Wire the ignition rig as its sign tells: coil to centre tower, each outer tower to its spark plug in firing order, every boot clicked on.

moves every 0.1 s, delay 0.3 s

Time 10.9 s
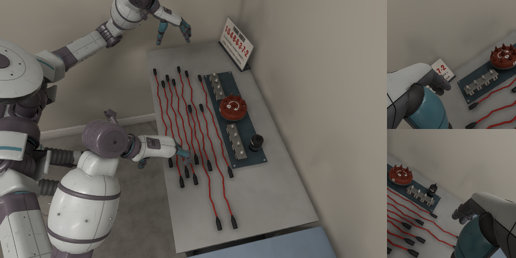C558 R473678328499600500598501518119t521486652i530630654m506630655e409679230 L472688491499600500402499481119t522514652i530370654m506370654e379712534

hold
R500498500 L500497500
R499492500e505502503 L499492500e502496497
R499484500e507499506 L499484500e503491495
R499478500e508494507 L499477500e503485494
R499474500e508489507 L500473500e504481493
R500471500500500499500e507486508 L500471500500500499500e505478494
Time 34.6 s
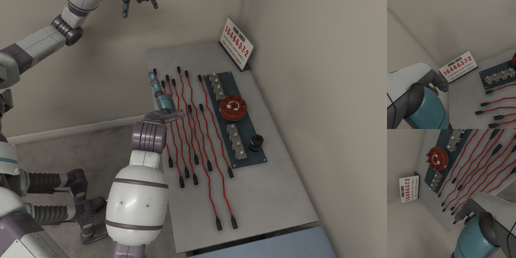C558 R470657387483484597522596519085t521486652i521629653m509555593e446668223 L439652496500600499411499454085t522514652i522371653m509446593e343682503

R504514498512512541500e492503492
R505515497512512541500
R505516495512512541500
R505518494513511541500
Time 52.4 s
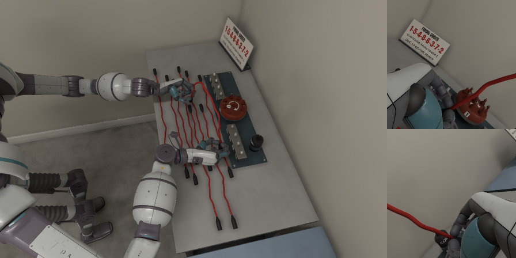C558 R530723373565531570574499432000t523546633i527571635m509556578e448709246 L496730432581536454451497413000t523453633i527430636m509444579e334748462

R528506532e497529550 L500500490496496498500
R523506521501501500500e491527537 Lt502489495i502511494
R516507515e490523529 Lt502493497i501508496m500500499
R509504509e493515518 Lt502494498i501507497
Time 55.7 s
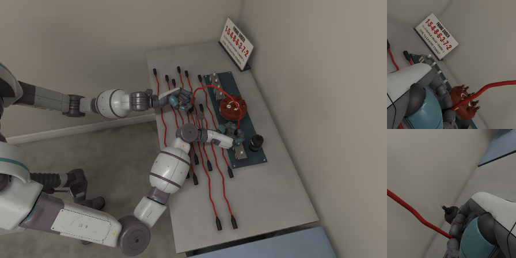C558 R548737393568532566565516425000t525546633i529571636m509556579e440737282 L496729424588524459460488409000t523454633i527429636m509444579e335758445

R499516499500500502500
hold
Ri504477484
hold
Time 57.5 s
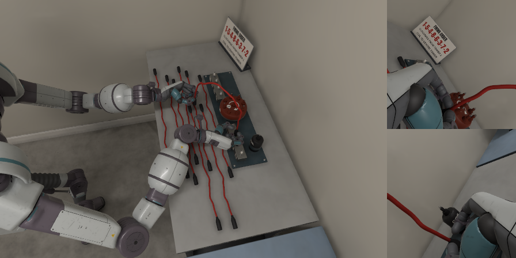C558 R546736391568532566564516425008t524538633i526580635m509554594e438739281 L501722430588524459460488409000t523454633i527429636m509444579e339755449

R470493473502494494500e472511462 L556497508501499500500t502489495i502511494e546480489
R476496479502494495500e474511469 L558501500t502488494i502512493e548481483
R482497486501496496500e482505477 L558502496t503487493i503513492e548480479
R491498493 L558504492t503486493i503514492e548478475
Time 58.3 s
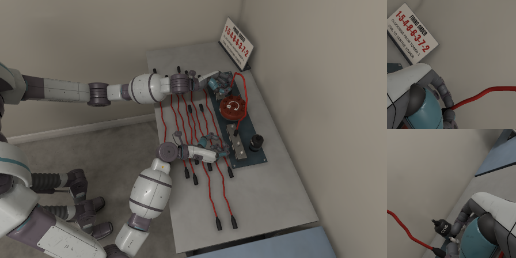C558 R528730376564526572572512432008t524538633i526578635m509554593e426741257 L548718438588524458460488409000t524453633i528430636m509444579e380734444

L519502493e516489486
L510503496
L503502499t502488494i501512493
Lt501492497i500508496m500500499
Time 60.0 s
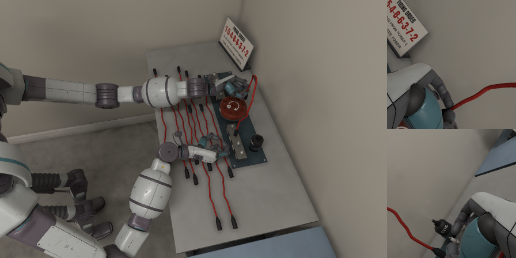C558 R528730376564525572572512432008t524538633i526578635m509554593e426741257 L561720435588524458461485409000t523454633i528429636m509444578e391727436

hold
L500502500
hold
hold
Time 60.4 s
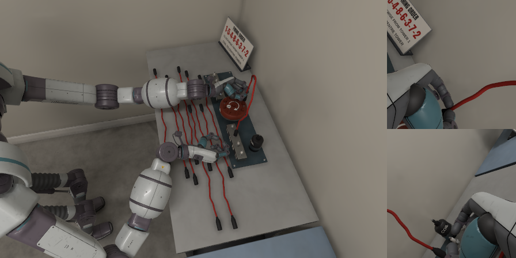C558 R528731376564525572572512432008t524538633i526578635m509554593e426741257 L560723435588524458461484409000t523454633i528429636m509444578e390728436

L500506500t502490495i501510494m500500501
L500512500t502489494i501512493
L500515500t502488494i502512493
L499517500t503487494i503513493
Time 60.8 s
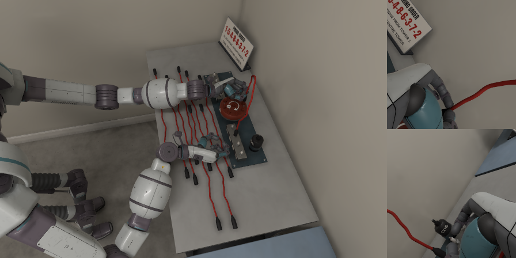C558 R528730376564525572572512432008t524538633i526578635m509554593e426741257 L560724435588524458461484409000t523454633i528429636m509444578e390728436

L499521501t503485492i503515491e497505498
L500522501t503482491i503517490e497504498
L501521502t503480489i503519488e498504498
L501520502t504478488i504521486e498505498
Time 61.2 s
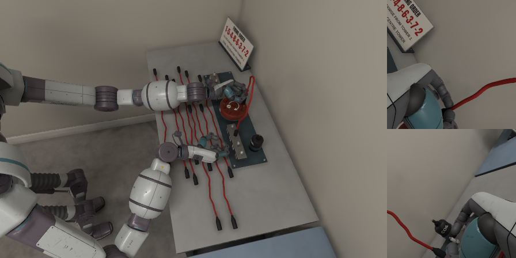C558 R527730375564525572572512432008t524538633i526578635m509554593e426741257 L560727434588524458461485409000t524454633i528430636m509444579e390729434

Lt505476486i505523484e497505498
hold
Lt504476486
L500518502498499501500
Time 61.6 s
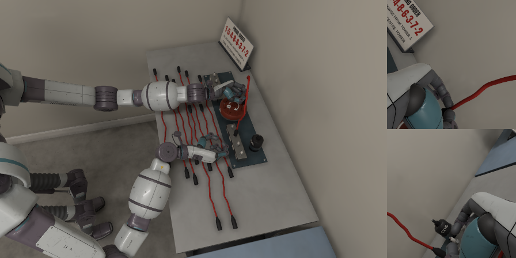C558 R527730375564525572572512432008t524538633i526578635m509554593e426741257 L560728434588524458460486409000t524454633i528430636m509444579e390729434

hold
R499500500500499500500t500499500i500501500 L500516502t504478488i504521486m500500501
R492496499498499500500 L500511502t502489493i502511492m500501505
R484494497494497502500 L500506502t500503499i499497498m500504508
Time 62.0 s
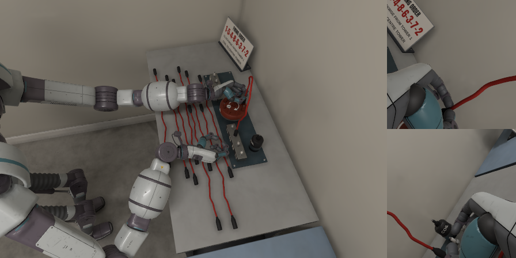C558 R527730375564525572572512432008t524538633i526578635m509554593e426741257 L560728434588524458461486409000t524454633i528430636m509444579e390729434

R477494496487494504500e508482480 L500502502t500509501i498491500m500501512
R474496495481492505500e513474476 L499499502t500510502i498490501m500499510
R474497495479491505500e515472479 L498498502t500508502m500498507
R475499497479490505500e514474483 L494498504t500502500i499498500m500498505
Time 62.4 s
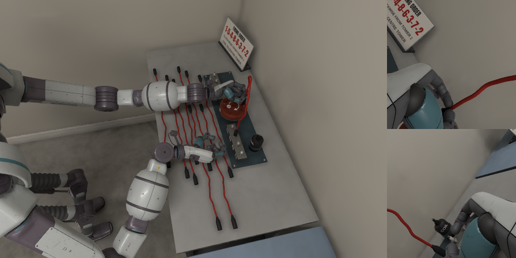C558 R521728374560533572575507434009t524537633i526579635m509554593e427738252 L560728435588525458461485409000t524457632i527426634m508448587e390729434

R478500497479490505500e515475487 L487497507i500501500m500499501
R479501498479490506500 L478494512500500500500
R480501498479490506500 L468494517m500501498e472513527
R480501499479490506500 L459493523503502502500
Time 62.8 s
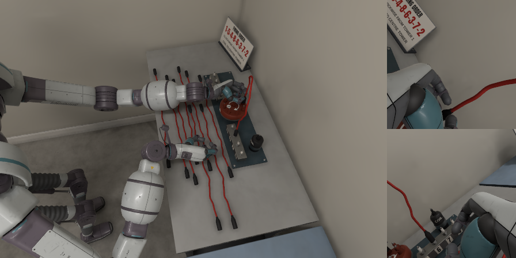C558 R510729372549557566583494444009t524537633i526579635m509554593e433728245 L558727436588524459461484409011t524463633i526420636m509445595e387731436

R481502499478490506500 L450494528509506506500
R481502499478490505500 L445494532514509510500e455487567
R482503499479491505500 L444496534518510513500e455474572
R482504500479491506500 L445497534520512515500e457465570
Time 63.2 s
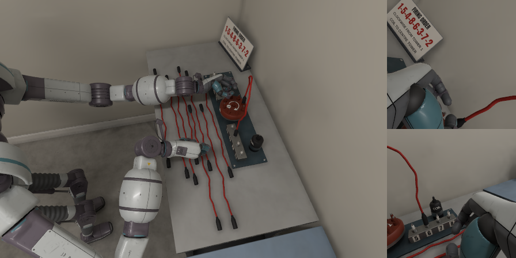C558 R502730371537576554589487457009t524537633i526579635m509554593e437722244 L544725443587528459461486409009t524463633i526421636m509446593e378735445

R482504500479491506500 L445499533521513516500e459460565
R482505500479490506500 L446501532522514517500e461457558
R482505500479491506500 L448501532523514518500e464455550
R481506500479491505500 L449502531523514518500e467455542
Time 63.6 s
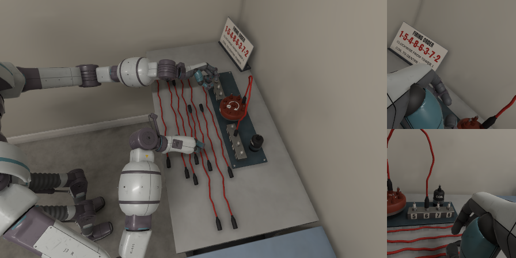C558 R493732369524593529596483477009t524537633i526579635m509554593e445715248 L518724458571557458448503415009t524463633i526421636m509446593e355723477

R480507500479491505500 L450503530523514518500e469458536
R480509500479491506500 L451505529523513518500e472461530
R480511500479491506500 L452506529523513518500
R481511501480491505500 L455506528522513517500
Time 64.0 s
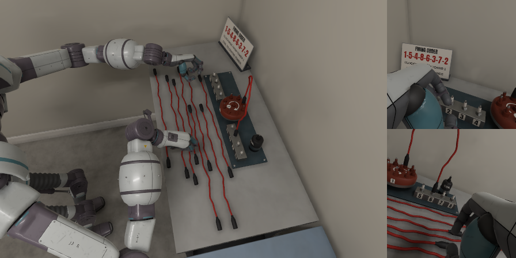C558 R484735368515599503599485495009t524537633i526579635m509554593e450712256 L495726470547583470431514429009t524463633i526421636m509446593e341707495

R481512501482492505500e515485519 L459507525519511515500
R482512501484493504500e523465515 L463507522517510514500
R485513499486494504500e525455513 L460510523518510514500
R486516499487495504500e521461514 L454514527520511515500
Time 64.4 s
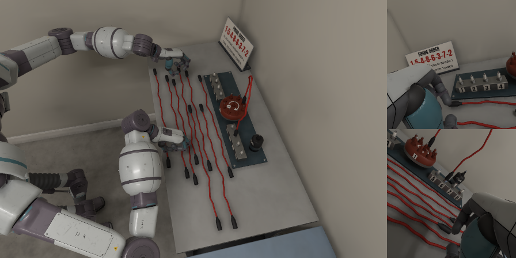C558 R477739367510597480599492509009t524537633i526579635m509554593e454711262 L477729481525596490418516444009t524463633i526421636m509446593e332697502

R489516499491496503500e513477512 L450518529521511516500
R493514499e504493505 L449521529520511515500
R496511499 L455524525517509513500
L465522520512507510500
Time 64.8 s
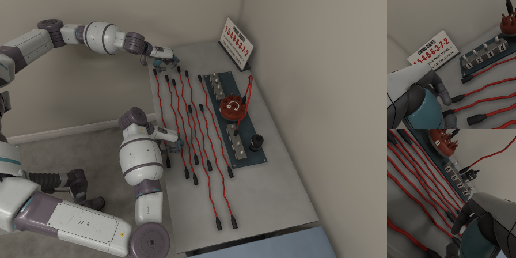C558 R470745366509592461598499519009t524537633i526579635m509554593e463696269 L459734492506599514409511461009t524463633i526421636m509446593e322689506

R500502500 L477522512508505507500
L487521508506503505500
L495515504
hold
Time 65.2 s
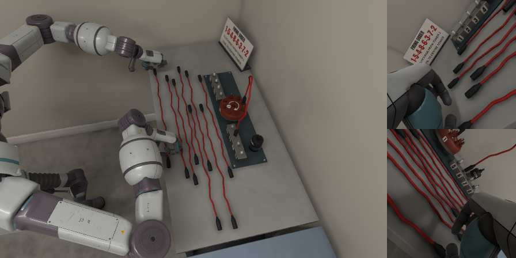C558 R469748365508591460598500520009t524537633i526579635m509554593e464695270 L441743502493593535403502474009t524463633i526421636m509446593e310685509

L500501500500500501500
hold
hold
R497507500499502500500 L501507500
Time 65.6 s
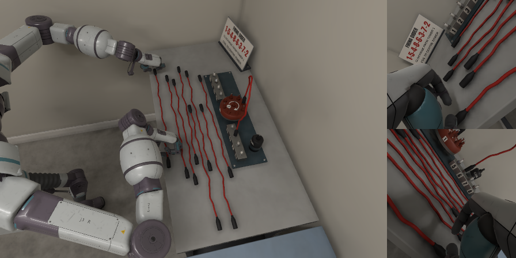C558 R469748365508591460598500520009t524537633i526579635m509554593e464695270 L438748504490592539403500476009t524463633i526421636m509446593e308686508

R492517500499505500500e502501508 L501517501e502503499
R492523500e502500508 L501525501
R496522500500502500500e500502504 L501524501501501500500
R499519500 L500520500
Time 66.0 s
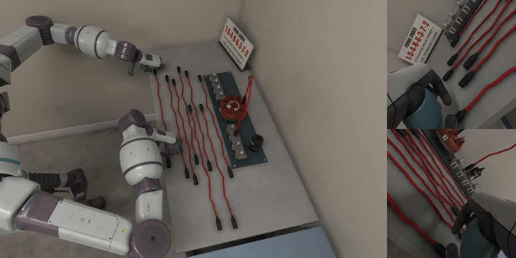C558 R468750365507591459598500518009t524537633i526579635m509554593e463696270 L438749503490592539403500476009t524463633i526421636m509446593e308686508

R500514499 L500513500
R500508499 L500508500
R500504500
hold
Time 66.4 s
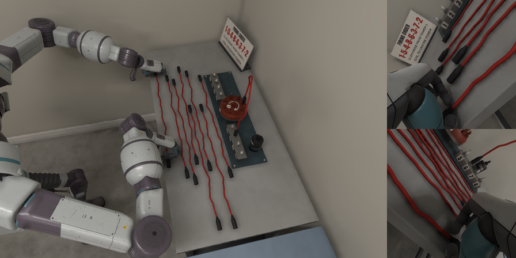C558 R467759365506591459599500515009t524537633i526579635m509554593e463698273 L439759504490591540403499477009t524463633i526421636m509446593e309690507

hold
Rt500502500i500499501 Lt500499500i500502500
Rt500505500i500496501 Lt500496500i500504500
Li500504500
Ri500495500 Lt500496500i500504501
Rt500502500i500495500 Li500504501
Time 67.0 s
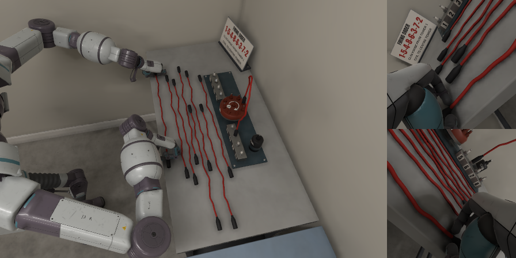C558 R467759365506591459599500515009t524538633i526579635m509554593e463698272 L439759504491591540403500477009t524463633i526421635m509446593e309690507

Rt500502500i500496501 Lt500497500i500504501
Rt500503500i500496501 Lt500497500i500505500
Rt500503500i500496501 Lt500497500i500505500
Rt500499499i500500501 Lt500501500i500501500
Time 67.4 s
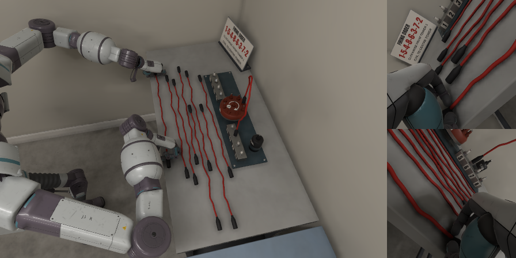C558 R467759365506591460599500515001t524542633i527574635m509554593e463698272 L439759504491591540403500477002t524458633i527426635m509446593e309690507

Rt502509495i502491496m500500498 Lt502491495i502509495m500500498
Rt503518490i504483490m500499496 Lt503482490i504517490m500501496
Rt504523487i505478487 Lt504476486i505521487
Rt503523487m500500496 Li505521487m500500496
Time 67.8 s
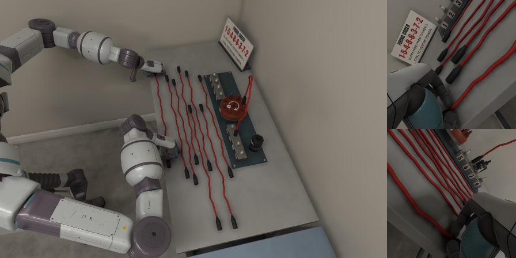C558 R467759365506591460599500515000t524543634i527573635m509554593e463698272 L439759504491591540403500477000t524457634i527428635m509446593e309690507

Rm500500496 Lm500500496
Ri505479487m500500496 Lm500500496
Ri505478487m500500496 Lm500500496
Lm500500496
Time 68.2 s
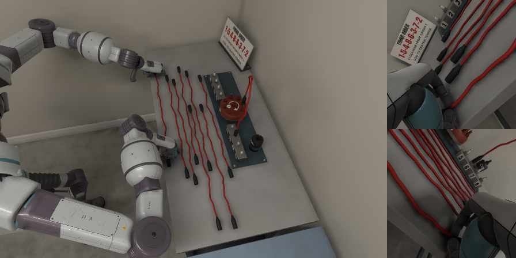C558 R467759365506591460599500515000t524546632i527571634m509554589e463698272 L439760504491591540403500477000t524454632i527430634m509447588e309690507

R500501499500500500500t503520489i504480488m500500496 L499501500499500500500t503480489i504520488m500500496
R500496499504499500500t503518491i504482490m500500496 L500496500496501497500t503482491i504518490m500499497
R501488499508498500500t502516492i503483491m500501497 L501489501492502493500t502484492i503516491m500499498
R505477499514497499500t502514493i503485492m500501498 L504479501487504489500t502486494i503514493m500499498
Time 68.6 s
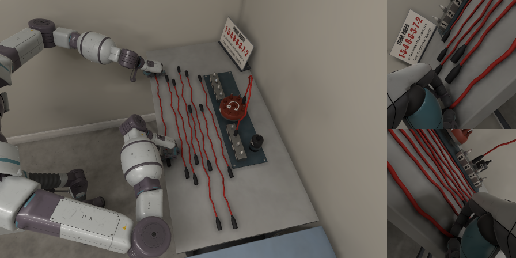C558 R467759365506591460599500515000t524547632i527571634m509554583e463698272 L439759504491591540403500477000t524454631i527430634m509446582e309690507

R509472498519495499500t502510495i502489494m500501498e492481458 L507473502483505486500m500498498
R513471498521494499500t501507498i500493497m500501498 L512473502482506484500
R517473499521493498500t502508497i501491496 L516475502481506483500
R521476501521493498500t502510496i501490495 L520477502481506483500
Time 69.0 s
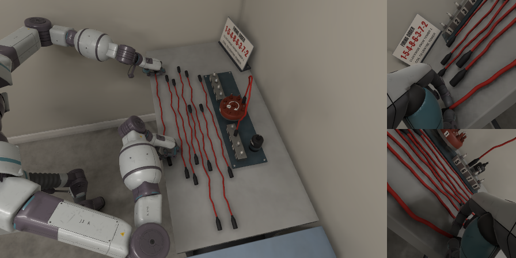C558 R468755366507595470599498517000t524546632i529571635m509555579e462696265 L440756504500595530402506479000t524454632i530430634m509445580e303688508

R524477502522494498500t502511495i501488494m500500501 L523478502480505483500e496495501
R526478503522496497500t502513494i502487493 L527480500480502483500e503500500
R528479504522498497500t503514493i503486492 L529481498480499483500e508505499
R530481507522501499500 L531483496480495484500
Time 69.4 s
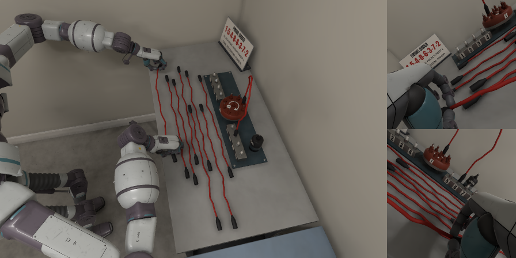C558 R474744367511599499597490524000t524546633i528571635m509556577e457689246 L447745503523597504404524483000t523453632i532431635m509444578e296684509

R531483509522504500500 L532485494480493486500t503488494i498513493
R532485511522506501500e493502491 L534487492480491487500
R532486513522507502500e496504496 L535488490480489489500
R531487514521508503500e499508502 L535489488480487491500
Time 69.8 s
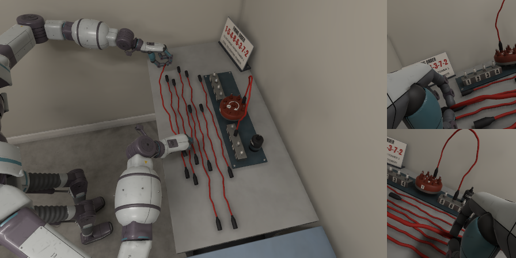C558 R486735370513595529595480522000t523546633i528571635m509556578e450685233 L460737501545587479412540474000t523453632i532431635m509444578e299686508

R530489515520509504500e500513505 L535490487480486492500
R530490516520509505500e502515510 L534492486480485493500
R529491518520509505500e503517513 L534492486480484494500
R527493519519509505500e503519516 L533494485481484495500
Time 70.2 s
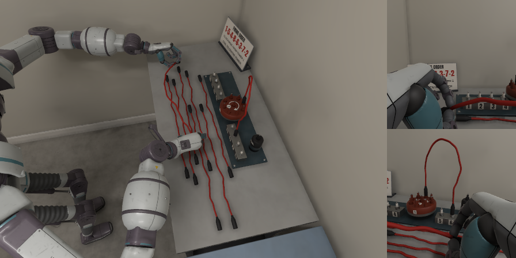C558 R499729377514583554598479506000t524546633i528571635m509556578e449686232 L475731497562570464424541450000t523453632i531431635m509444578e307701503

R525494520519509506500e503522518 L532494483481483495500
R523495521520509506500e502525520 L531495480480483496500
R519497522520509506500e501528522 L533498477480483496500e546550435
R516496524520508504500e499531524 L539497474480484495500e549533443
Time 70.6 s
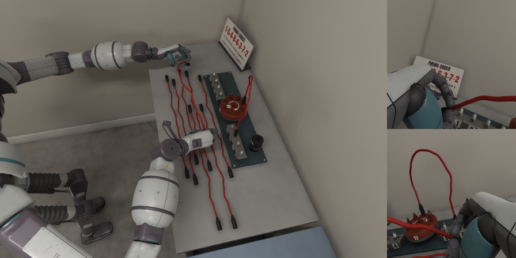C558 R511724385516567572599488489000t524546633i528571635m509556578e450693237 L489727491575553461440529425000t523453632i531431635m509444578e320726488

R512499525520508504500e496535526 L544500470480484495500e550518452
R507500525520507503500e493539527 L547500467481484495500e549506462
R502500523519507502500e490538526 L546502467483486496500e549502462
R500502514512505501500e492527518 L542504475489491497500e543499467
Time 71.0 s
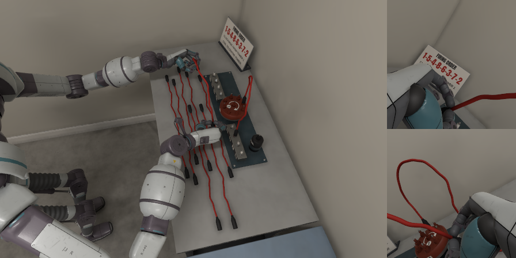C558 R519721395521546586597501476000t524546633i528571635m509556578e450703245 L504725482586537465460508409000t523453632i531431635m509444578e338745465

R499500506 L537505485e536494475
L528507493500498500500e526493484
R499500500500500500500t502510496i501490495 L520505495e518495489
R500501500t501506497i500494497 L510504497e510498494
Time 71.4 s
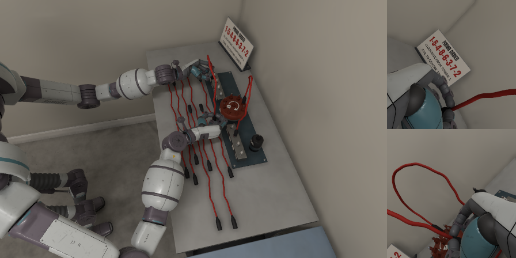C558 R522721404528525593594512469000t524546633i528571635m509556578e447717255 L525726470593524474476487404000t523453632i531431635m509444578e361745449

Lt503491496i498510495
Lt502495498i497506497
hold
hold
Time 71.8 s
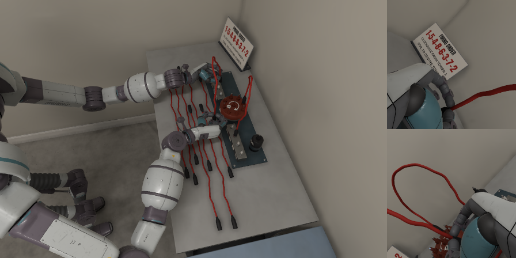C558 R521721404528525593594512469000t523545633i527571636m509556578e447717255 L532728468594524475477487403000t523453632i531431635m509444578e366744446

hold
hold
L501503500498500501500e500497504
L501505500496500501500e500495508
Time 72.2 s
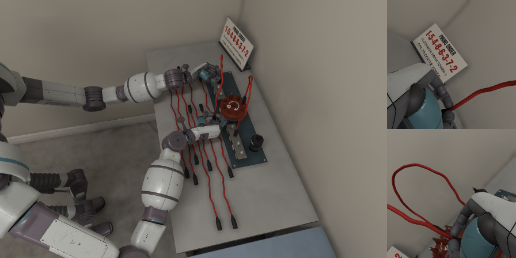C558 R521721404528525593594512469000t523545633i527571636m509556578e447717255 L532728468594524475477488403000t522455633i527430636m509444578e366744446

L501506501496500501500e499495509
L500508501e498496508
L500508501e498499505
L499508500e498501501
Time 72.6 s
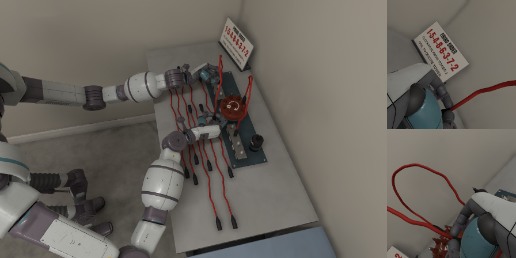C558 R521721404528525593594512469000t523545633i527571636m509556578e447717255 L532729468594524474478484404000t522455633i527430636m509444578e366743448

hold
R500499500 L500501500
hold
hold
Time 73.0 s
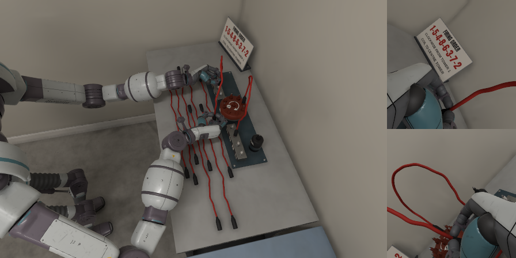C558 R521721404528525593594512469000t523545633i527571636m509556578e447717255 L532733468593524474478483404000t522455633i527430636m509444578e365742449

L500506500t503492497i502508496m500501501
L499511500t503489495i502511494
L499515500t503488495
L499516500t503487494i502513493
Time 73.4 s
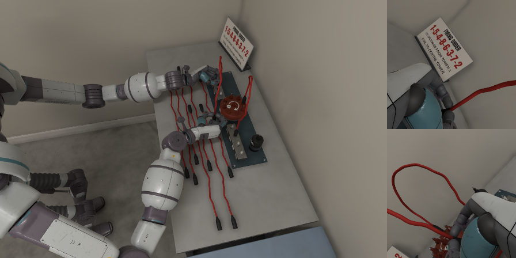C558 R521721404528525593594512469000t523545633i527571636m509556578e447717255 L532733469593524474478483404000t522455633i527430636m509444578e365743449

L500520500t504485493i503515492
L500521500t504482491i503517490
L500521501t504480489i504519488
Lt504478488i503521486
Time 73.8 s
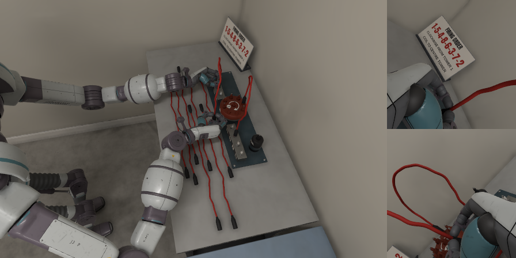C558 R521720404528525593594512469000t523545633i527571636m509556578e447717255 L532736468594523474477483404000t522455633i527430635m509445579e364744447

Lt504476486i503523484
hold
hold
hold
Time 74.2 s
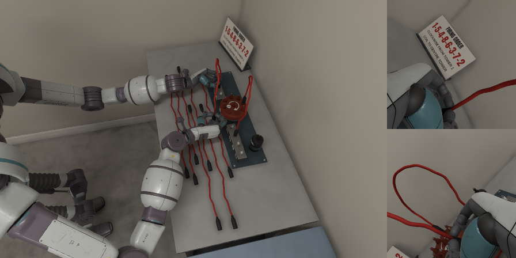C558 R521720404528525593594512469000t523545633i527571636m509556578e447717255 L532737468594523474477484404000t524455632i529431635m509445579e364744447

L500512501t504478488i504521486e497501501
L500507501t502488494i501511493m500501505e498500503
L500503501t501501499i499497498m500502509e498500502
R503500502 L499500500t501507501i499491500m500500508e499500501
